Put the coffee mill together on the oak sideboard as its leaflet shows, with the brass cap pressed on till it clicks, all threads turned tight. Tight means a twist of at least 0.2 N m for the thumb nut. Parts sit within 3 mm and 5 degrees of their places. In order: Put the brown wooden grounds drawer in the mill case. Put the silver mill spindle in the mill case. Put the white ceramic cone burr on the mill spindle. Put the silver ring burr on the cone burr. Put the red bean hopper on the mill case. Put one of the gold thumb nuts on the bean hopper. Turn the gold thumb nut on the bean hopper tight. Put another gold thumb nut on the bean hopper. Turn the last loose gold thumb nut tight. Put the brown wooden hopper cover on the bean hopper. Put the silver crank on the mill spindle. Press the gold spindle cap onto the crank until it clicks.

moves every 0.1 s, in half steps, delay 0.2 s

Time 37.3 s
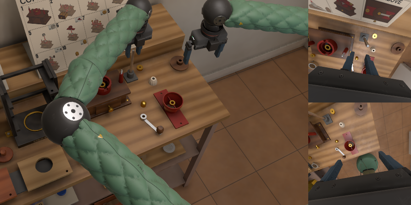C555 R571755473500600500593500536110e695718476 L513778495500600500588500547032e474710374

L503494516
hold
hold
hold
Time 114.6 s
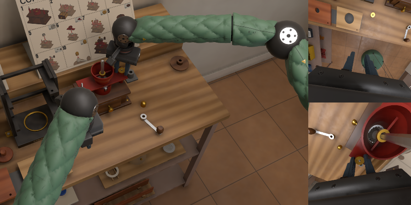C555 R504789478500600500410500544026e625703452 L478756380499600500588501547030e449744265

R501494497500604500500
R501494497500566500500
hold
hold
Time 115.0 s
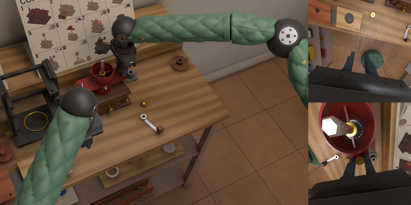C555 R503789478500600500462500593026e623698448 L478756380499600500588500547030e449744265

hold
hold
hold
R506494498500516500500
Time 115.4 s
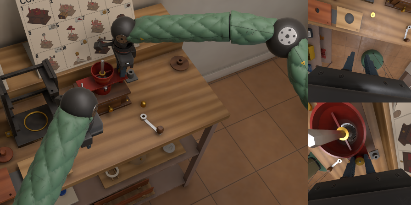C555 R503789478500600500467500594026e623698448 L478756380499600500588501547030e449744265

R506494498500530500500
R506494498500524500500
hold
hold
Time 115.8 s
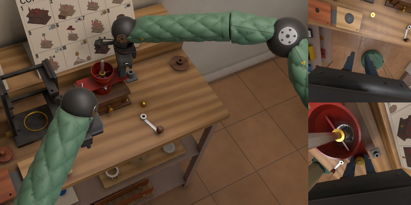C555 R503789478500600500479500598026e623697448 L478756380499600500588501547030e449744265

hold
hold
R504494499500500500510
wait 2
R504498499
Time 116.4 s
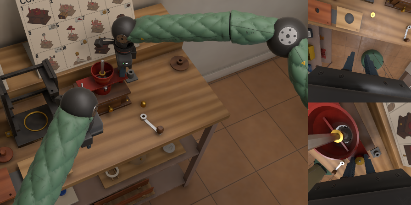C555 R503789478500600500481500598034e623697447 L478756380499600500588501547030e449744265

hold
hold
hold
hold
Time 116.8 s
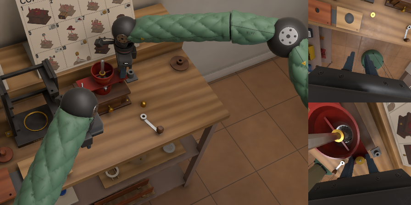C555 R503789478500600500481500598036e623697448 L478756380499600500588500547030e449744266

hold
hold
R504496501
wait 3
R504488499 L502506506502492499500
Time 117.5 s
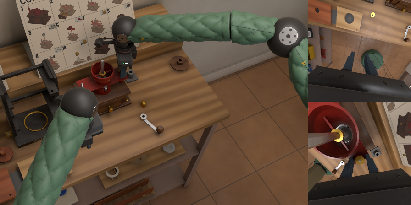C555 R504788478500600500481500598036e623697448 L478756380499600500588500547030e449744266

R504478499 L499518517503482501514
R510464503 L494538532504466505500
R519458513 L491556547506452506500
R536456530 L488572559509438508500
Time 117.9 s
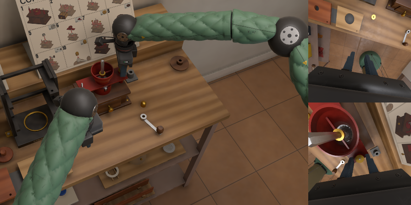C555 R504786478500600500481500598036e623696447 L478759382499600501584500555030e449744266

R551462546 L486580564507432508500
R566472558 L483584569508428510500e491478554
R576484567 L483584569506428513500e490472563
R579492570 L484582565506428513500e491474573
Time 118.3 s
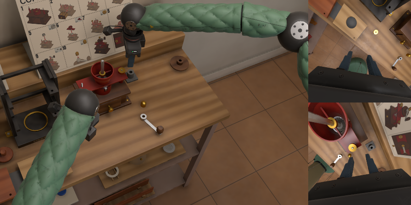C555 R513778487500600500481500598036e633691450 L474777397491600503546501589044e447741274

R577492571 L484580560504432511500e491478579
R579492572 L484580560502430512500e492474587
R582492574 L484580560500430513500
R572494564 L488574557500436513500
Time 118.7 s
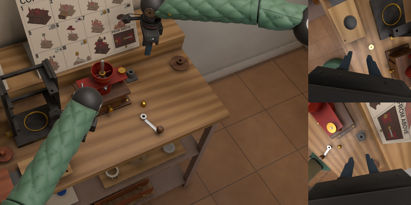C555 R529777502500600500481500598036e645691456 L470795410482598498497501600044e446735289

R560494554 L489566550499442511500
R543494534 L493548534501458508500
R528494520 L496528520499474504500
R513494506 L498510507501488502500
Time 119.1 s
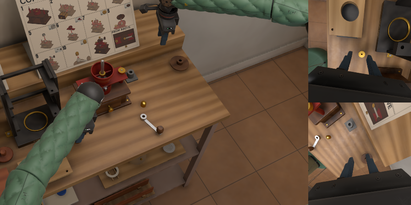C555 R541777513500600500481500598036e653691460 L468808420478597490460501592044e445733303

hold
L502496499
L504496501500500500500
R504498501
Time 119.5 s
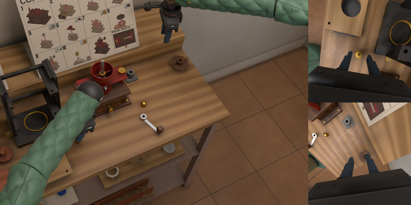C555 R543776515500600500481500598036e656691460 L467811422477597488453500588044e446733308

hold
hold
hold
hold
L501502497
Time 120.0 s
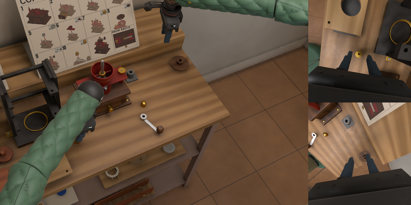C555 R543776515500600500481500598036e656691461 L468811422478597488453500588044e446733309

L501510497e501496516
L501526497
L502536499
L501542497
L499536498501500502500
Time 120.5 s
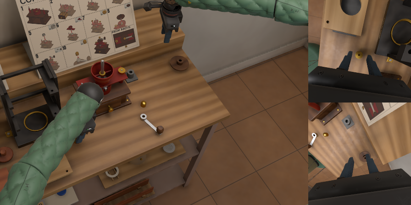C555 R543776515500600500481500598036e656691461 L467815422478597488453500588044e446734309

L499522498
L501510497
hold
L504498499
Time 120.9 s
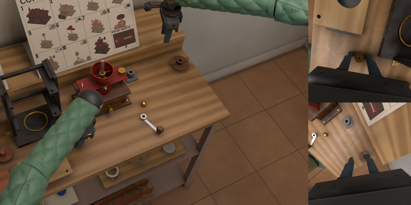C555 R543776515500600500481500598036e656691461 L467822422477597488453500588044e445735310

L504496499500500500473
L502496499
hold
hold
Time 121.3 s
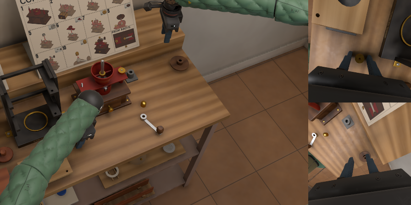C555 R543776515500600500481500598036e656691461 L467822421477597488453500588027e445736310

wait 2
L502486499
L503472501
L504450507500498500500e503482516
L509432514498496501500
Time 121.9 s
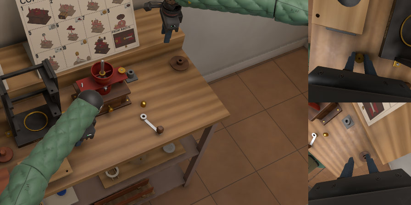C555 R543776515500600500481500598036e656691461 L467821422477597488453500588025e445735310

L512416528500494500500
L515412537500490500500
L517404549500488500500e514458559
L516402554500488500500e517456570
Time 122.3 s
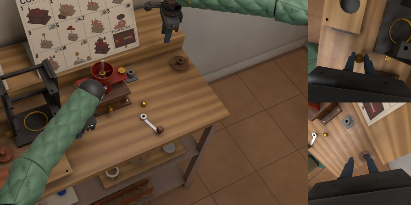C555 R543776515500600500481500598036e656691461 L468810425477597487450500587025e446731312

L516402560500486500500e520454571
L513410563500484500500
L503428566501480502500
L496446569501478502500
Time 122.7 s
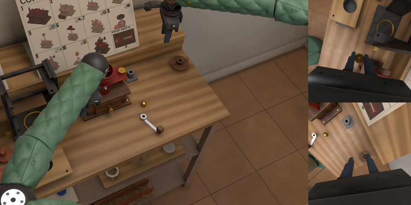C555 R543776515500600500481500598036e656691461 L471788437479597485441500581025e450720325

L490468569500476500500e526480584
L487480568500478500500
L492488551501484502500
L500492532501490502500
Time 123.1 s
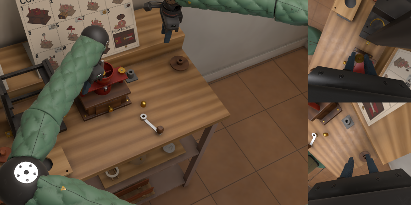C555 R543776515500600500481500598036e656691460 L470779452482597481429501570025e455715340

L502492512
hold
hold
L504498499
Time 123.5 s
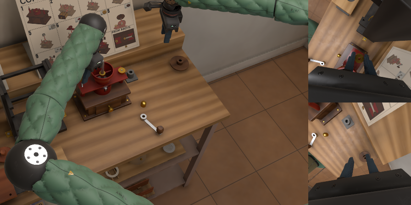C555 R543776515500600500481500598036e656691460 L469778458483596480425500566025e457714344

hold
hold
hold
hold
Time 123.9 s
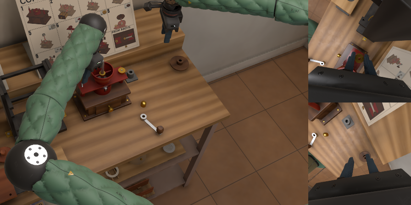C555 R543776515500600500481500598036e656691460 L469778459483596480425500566025e457714344

hold
hold
L501494497
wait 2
L504496499
hold
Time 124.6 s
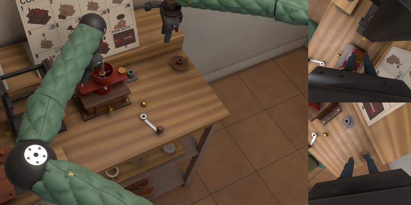C555 R543776515500600500481500598036e656691460 L469778458483596480425500566025e456714344

hold
L504502499
L504508499
L504516499502500499500
L504520499
L502520499
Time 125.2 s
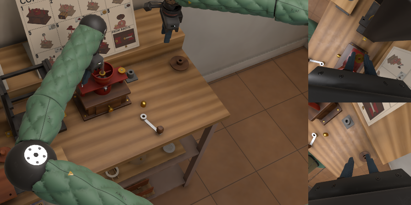C555 R543776515500600500481500598036e656691460 L469780458483597481425500566025e456716344

L502516499
L504514499
L504514499
L504510499
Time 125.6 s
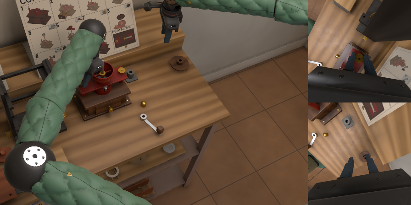C555 R543776515500600500481500598036e656691460 L469785458483597481425500566025e456718344

L504506499
Le506502517
hold
hold
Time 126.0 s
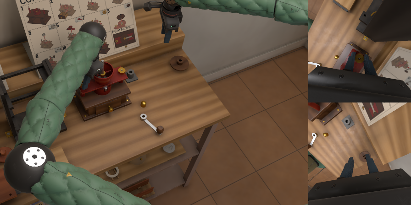C555 R543776515500600500481500598036e656691460 L469787458483597481425500566025e456718344

hold
L504500499500500500510
L504500499500500500509
hold
hold
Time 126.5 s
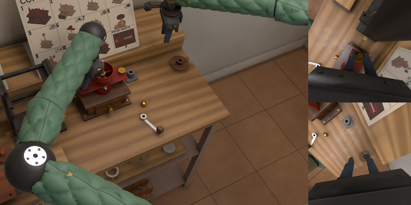C555 R543776515500600500481500598036e656691460 L469787458483597481425500566035e456718344

L502496499502500499500
L504496501513500489500
L507496502523500480500
L504498501528500476500
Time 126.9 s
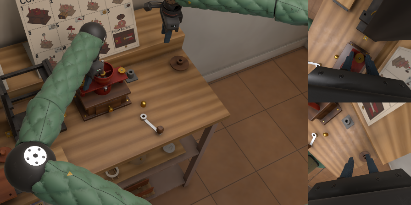C555 R543776515500600500481500598036e656691460 L469787459484597482425500566034e456718344

L505498503525500479500
L505498503516500486500
hold
hold
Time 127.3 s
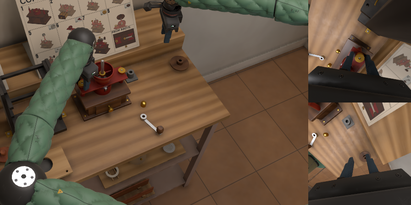C555 R543776515500600500481500598036e656691460 L470788459500600500425500566034e451724334

L502494499500500500483
hold
hold
hold
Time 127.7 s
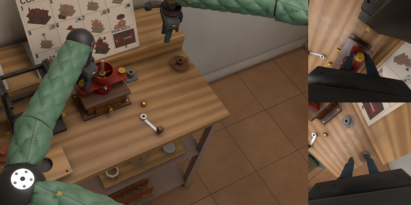C555 R543776515500600500481500598036e656691460 L470787460501600500425500566029e451724333

hold
hold
L503498497501536502500e503502516
L503498497501574502500
L503498497498600501500
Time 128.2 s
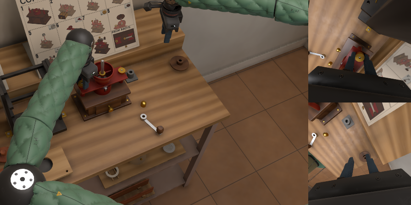C555 R543776515500600500481500598036e656691460 L470787460501600501426500568025e451724333

L501498497498610501500e501512516
L501496497500614500500
L501496497500614500500
L502496499500614500500e502514518
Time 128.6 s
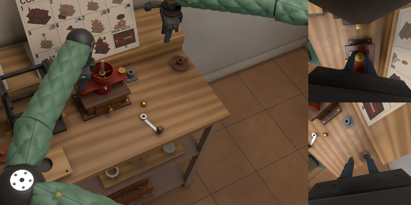C555 R543776515500600500481500598036e656691460 L470788459500600500500500600026e450726333

L502496499500616500500
L502496499500616500500e502512518
L502496499500618500500
L502496499501616502500e502512518
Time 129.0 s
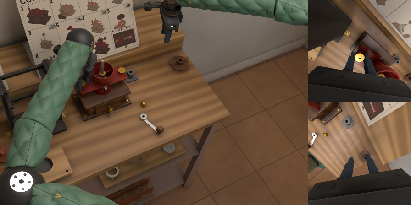C555 R543776515500600500481500598036e656691460 L470788459501600500573500569025e450728334

L502496499501616502500
L502496499500614500500e503506516
L504496499500614500500
L504496499501606502500
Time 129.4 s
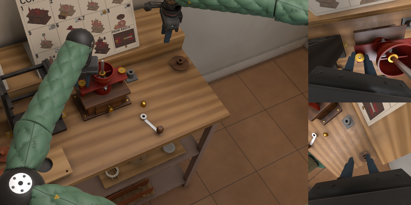C555 R543776515500600500481500598036e656691460 L470788459500600500600499492026e450730334

L504496499500592500500e501514516
L504496499500556500500
hold
L504496501500504500500
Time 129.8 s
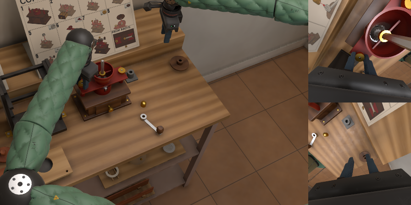C555 R543776515500600500481500598036e656691461 L470788459500600500576500435025e450731334

hold
hold
L504496499500484500510
L504496499500464500509
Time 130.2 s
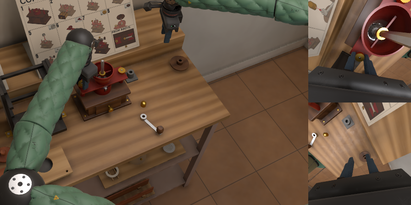C555 R543776515500600500481500598036e656691461 L470788459500600499575500434025e450731334

L504496499500432500500e504496513
L504496499501404502500
L502494499501388502500e505492515
L502496499500388500500
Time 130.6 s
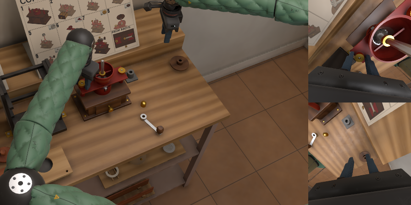C555 R543776515500600500481500598036e656691461 L470788459500600499593500463034e450730334

L501496497502388499500
L503498497500386500500e504496511
L504496499500384500500
L504494501501386502500
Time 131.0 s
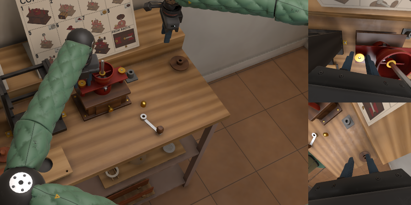C555 R543776515500600500481500598036e656691460 L470788459500600500591500542034e450729334

L502498499501386502500e504496513
L501498497500388500500
L501494497500388500500e505494515
L501496497500388500500
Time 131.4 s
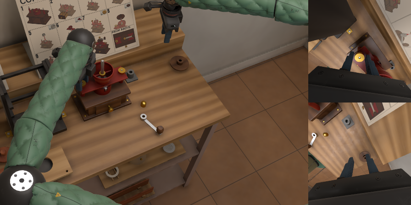C555 R543776515500600500481500598036e656691460 L470788459500600500521501598034e451726334

L504494499501384502500e505494515
L504496499500394500482
L504496499502446499500
L502498499500506500500
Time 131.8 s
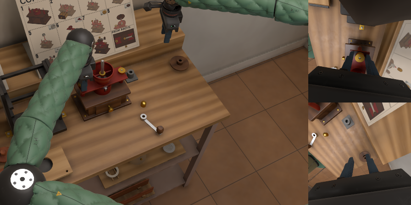C555 R543776515500600500481500598036e656691460 L470788459500600499452501588034e451725334

L502496499501562502500e503504516
L504496499500596500500
L504496499500614500500e501512516
L504496499500614500500
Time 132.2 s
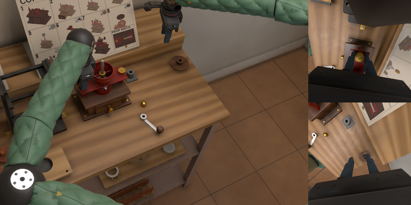C555 R543776515500600500481500598036e656691460 L470788459500600500464500593026e451725334

L504496499500614500500e501512516
L504496499500614500500
L504496499500616500500e501512516
L504496499500614500500
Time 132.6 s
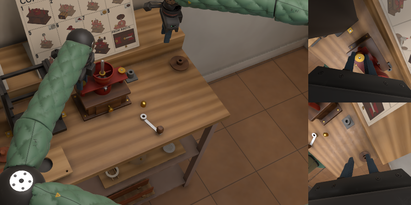C555 R543776515500600500481500598036e656691461 L470788459500600500543500590026e450727334

L504496499500614500500
L504496499498612501500e503514520
L504496499498616501500
L504496499500616500500e503506514
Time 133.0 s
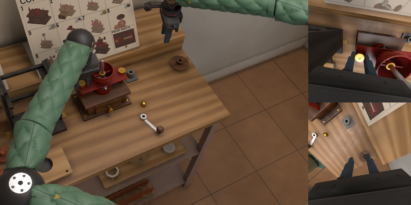C555 R543776515500600500481500598036e656691461 L470788459500600500595500531026e450729334

L504494499500612500500
L504494499500604500510
L504496499500554500508
L504496499500496500500
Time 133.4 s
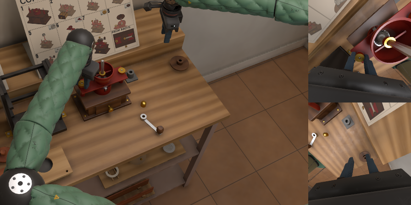C555 R543776515500600500481500598036e656691460 L470788459500600500588500452026e450730334

L504496499500438500500e505498520
L502496499500404500500
L502496499500390500500e505494515
L501498497500388500500
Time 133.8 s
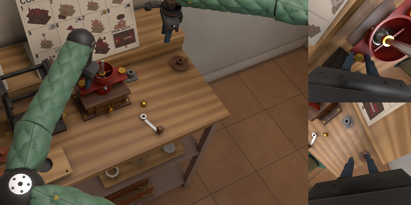C555 R543776515500600500481500598036e656691461 L470788459500600500593500464034e450731334

L502496499500386500500e505494515
L504496499500388500500
L504494499500388500500e505492515
L503496497500386500500
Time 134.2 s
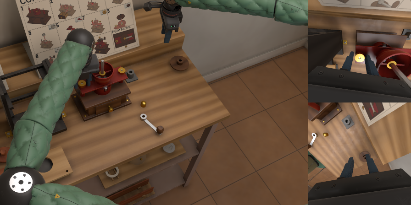C555 R543776515500600500481500598036e656691460 L470788459500600500586500551034e450728334

L502496499501386502500
L502496499501386502500e504496513
L502496499500386500500
L503494497500384500500e505494515
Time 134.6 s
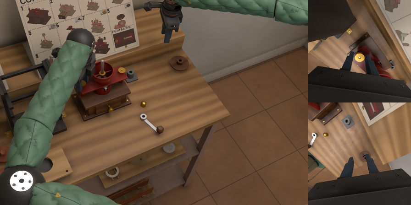C555 R543776515500600500481500598036e656691460 L470788459500600500522501598034e450727334

L503496497500386500500
L504496499501394502500e505494515
L502498499501430502500
hold
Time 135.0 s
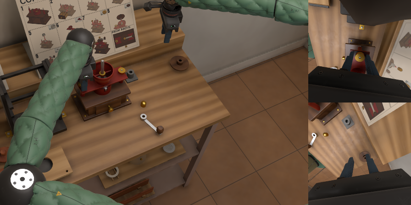C555 R543776515500600500481500598036e656691460 L470788459500600499452501588034e451725334

hold
hold
L504494499502514499483
L504494499500534500500
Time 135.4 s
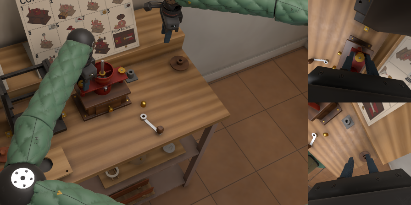C555 R543776515500600500481500598036e656691460 L470788459500600499435500576034e451724334

L501496497500568500500e501510516
L502498499500596500500
L502498499500610500500e501514516
L504498499500612500500
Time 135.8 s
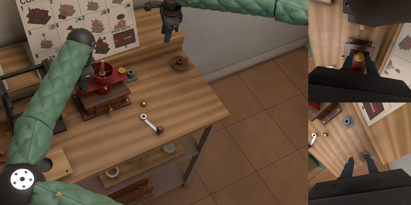C555 R543776515500600500481500598036e656691460 L470788459500600500465500594034e451725334

L503494497500614500500e501512516
L504494499500614500500
L504494499500616500500e502510518
L504494499498616501500
